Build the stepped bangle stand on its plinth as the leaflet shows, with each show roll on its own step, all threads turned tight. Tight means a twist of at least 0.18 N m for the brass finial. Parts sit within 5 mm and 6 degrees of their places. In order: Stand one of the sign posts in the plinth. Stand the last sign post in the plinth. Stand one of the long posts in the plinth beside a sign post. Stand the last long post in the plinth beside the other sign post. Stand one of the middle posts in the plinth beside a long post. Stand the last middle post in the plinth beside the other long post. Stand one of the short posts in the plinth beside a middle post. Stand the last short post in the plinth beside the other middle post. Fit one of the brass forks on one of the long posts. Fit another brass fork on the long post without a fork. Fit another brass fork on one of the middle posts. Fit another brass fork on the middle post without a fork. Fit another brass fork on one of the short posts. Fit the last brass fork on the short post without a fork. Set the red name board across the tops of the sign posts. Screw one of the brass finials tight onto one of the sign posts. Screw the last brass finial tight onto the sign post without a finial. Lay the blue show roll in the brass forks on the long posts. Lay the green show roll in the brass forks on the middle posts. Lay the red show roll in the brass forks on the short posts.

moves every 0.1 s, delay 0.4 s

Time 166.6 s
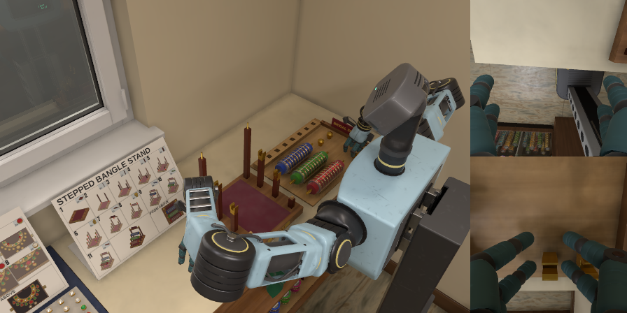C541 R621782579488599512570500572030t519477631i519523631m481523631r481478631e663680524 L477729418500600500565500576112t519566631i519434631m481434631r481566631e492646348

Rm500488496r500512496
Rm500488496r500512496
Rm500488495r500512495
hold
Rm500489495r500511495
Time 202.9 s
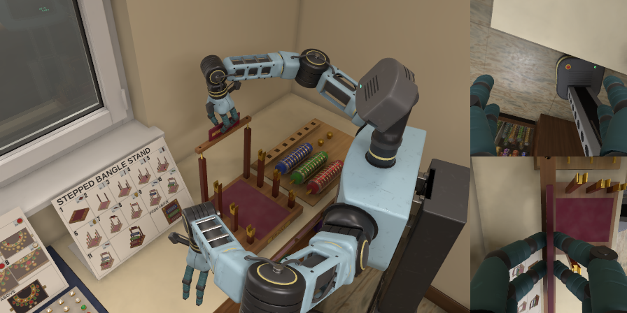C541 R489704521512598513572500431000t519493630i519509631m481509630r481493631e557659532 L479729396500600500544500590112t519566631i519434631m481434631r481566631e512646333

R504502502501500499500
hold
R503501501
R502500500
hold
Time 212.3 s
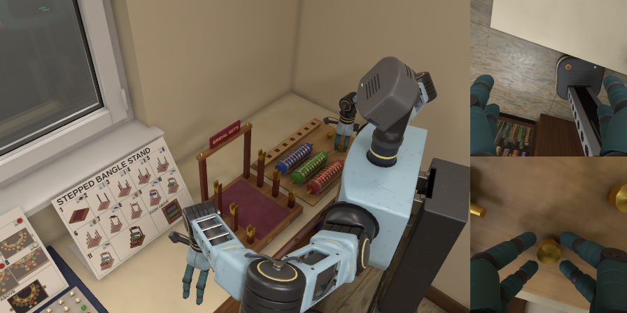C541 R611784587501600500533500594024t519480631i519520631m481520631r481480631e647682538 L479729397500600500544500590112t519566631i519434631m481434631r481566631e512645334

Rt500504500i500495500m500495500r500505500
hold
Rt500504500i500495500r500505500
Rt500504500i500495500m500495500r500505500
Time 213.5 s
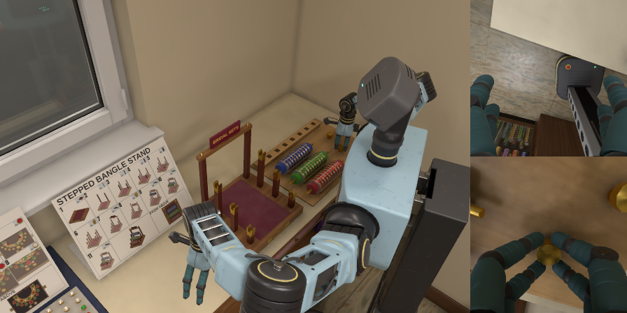C541 R611784587501600500533500594005t519489631i519510631m481511631r481489631e647682538 L479729397500600500544500590112t519566631i519434631m481434631r481566631e512645334

Rt500503498i500491497m500492497r500508497
Rt500505497i500486495m500487495r500512495
Rt500508496i500484493m500485494r500515494
Rt500505498i500490496m500491497r500510496
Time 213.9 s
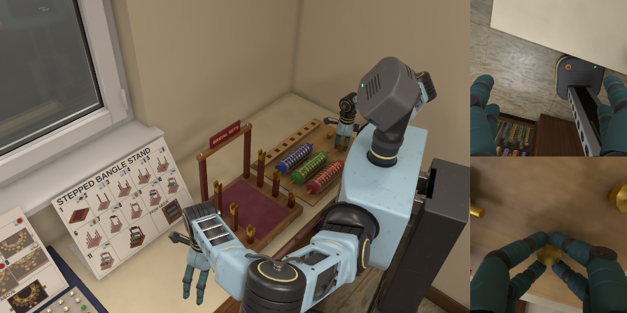C541 R611784587501600500533500594000t519493631i519510631m481511631r481489632e647682538 L479729397500600500544500590112t519566631i519434631m481434631r481566631e512645334

R501494499
R501486498
R499476498500499500500e513500489
R496466496500497500500i500490496
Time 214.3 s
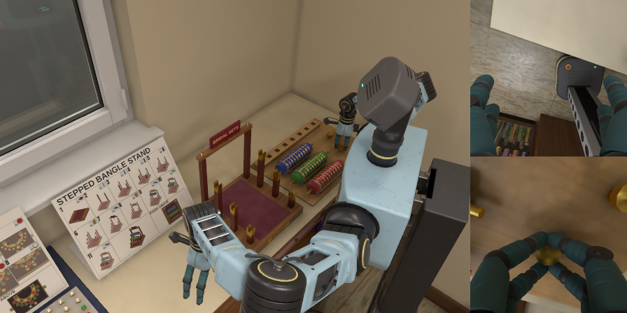C541 R611784587501600500533500594000t519493630i519505631m481507630r481493631e647682538 L479729397500600500544500590112t519566631i519434631m481434631r481566631e512645334

R487459492500494500500t499506498i500489495m500491496r500510496
R477454487500490500500t499507497i500488494m500489495r500511495
R466452482500486500500t500508496i500487493m500488494r500513494
R458452479500482500500i500486493e500498500
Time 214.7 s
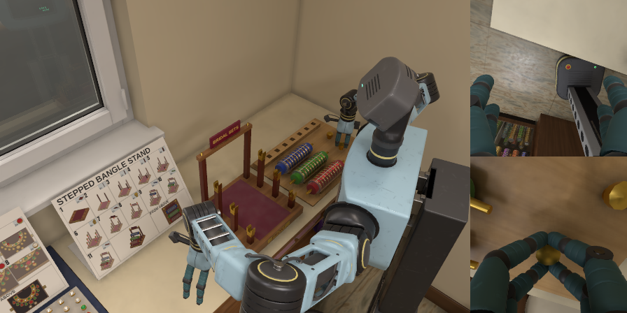C541 R611779587501600500533500595000t519493631i519506631m481507631r481493631e649682536 L479729397500600500544500590112t519566631i519434631m481434631r481566631e512645334

R453453476499480500500
R451454475499479500500
R450454474499479500500
R450454474499478500500
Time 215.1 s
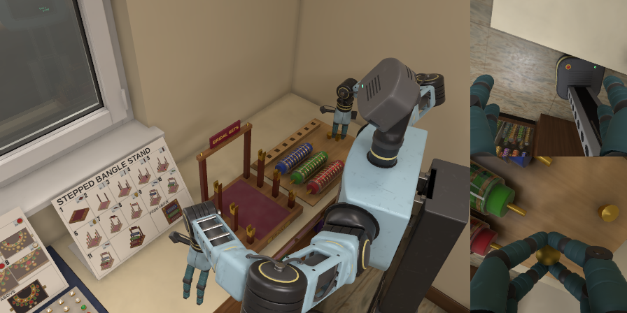C541 R602764583500600501521499598000t519493630i519505631m481506630r481493631e653680533 L479729397500600500544500590112t519566631i519434631m481434631r481566631e512646334

R450454474499478500500
R450454474499478500500
R450454474499479500500
R450454474500479501500
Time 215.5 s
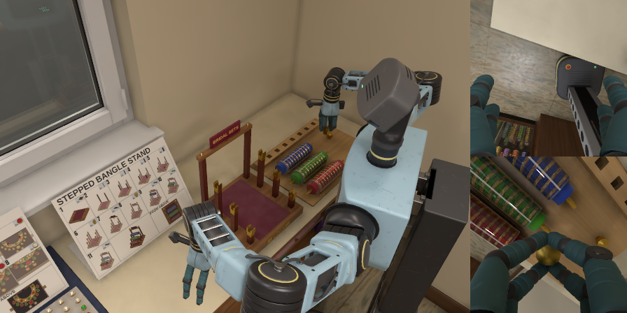C541 R586748575500600501497499600000t519494630i519505631m481506630r481493631e651680535 L479729397500600500544500590112t519566631i519434631m481434631r481566631e512646334

R451454474500479501500
R451455474500478500500
R451455474499478500500
R451455474499479500500
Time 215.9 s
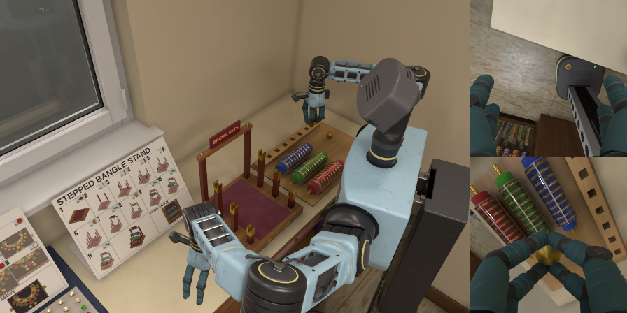C541 R569733567501600500472500596000t519494630i519505631m481506630r481493631e643679542 L479729397500600500544500590112t519566631i519434631m481434631r481566631e512646334

R450457472499479500500e445486513
R450460469500479501500e444482509
R449466464500479501500
R449472459500479501500
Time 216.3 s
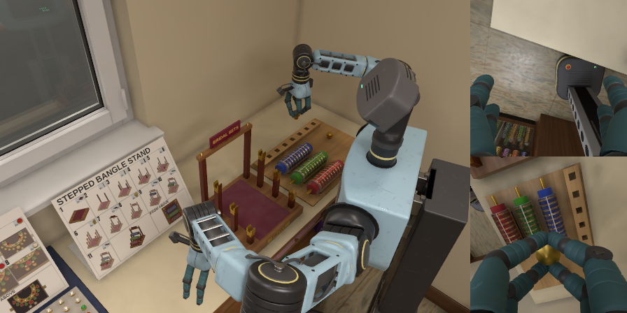C541 R552718559500600500449500586000t519494630i519505631m481506630r481493631e629677549 L479729397500600500544500590112t519566631i519434631m481434631r481566631e512646334

R450479455500479500500
R451486452500480500500
R451491450500481501500
R451494448500481501500
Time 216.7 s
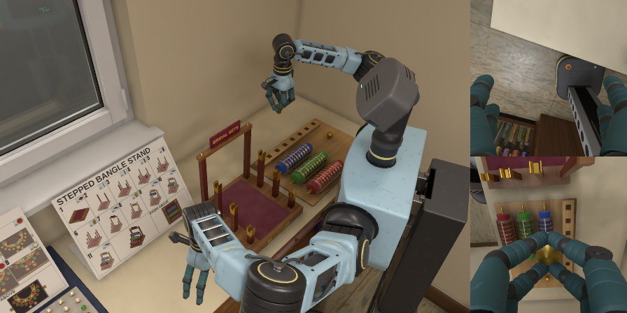C541 R534705549500600500430500571000t519494630i519505631m481506630r481493631e610672553 L479729397500600500544500590112t519566631i519434631m481434631r481566631e512646334

R452494448500481501500e444489479
R452495448500481501500e445488474
R451496449500481501500
R449498451500481502500
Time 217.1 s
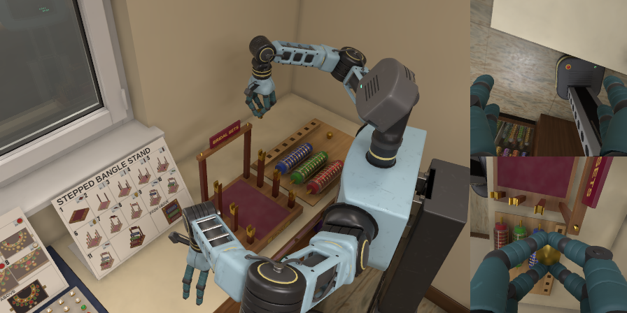C541 R517700533501600500415501553000t519494630i519505631m481506630r481493631e590667551 L479729397500600500544500590112t519566631i519434631m481434631r481566631e512646334

R447502457499481502500
R446507466499482501500
R448511477500484501500
R453514487500486502500
